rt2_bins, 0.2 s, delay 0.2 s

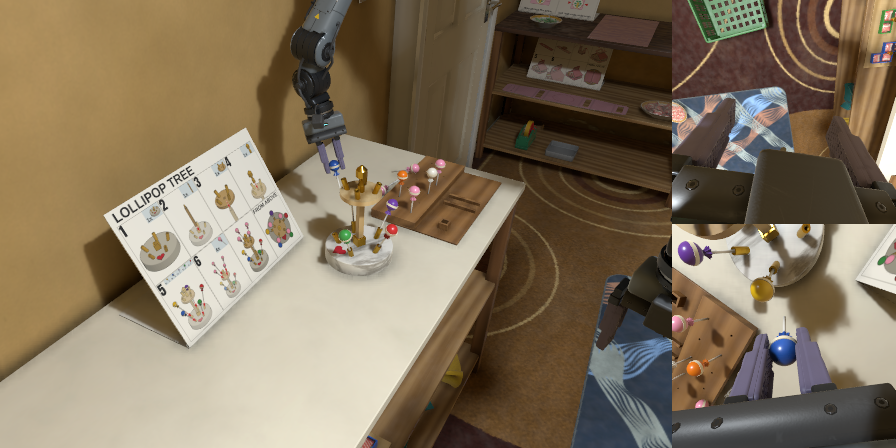R 311 -509 167, -5 32 -95, 84 -51 -21, 26. L 534 285 308, 0 0 -100, 0 -100 0, 94. Base. Camera 1113 354 814, -56 -60 -57, -73 68 1

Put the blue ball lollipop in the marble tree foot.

0 142 134 128 132 125 157 255 128 128 128 128 128 128 0 128 128 128
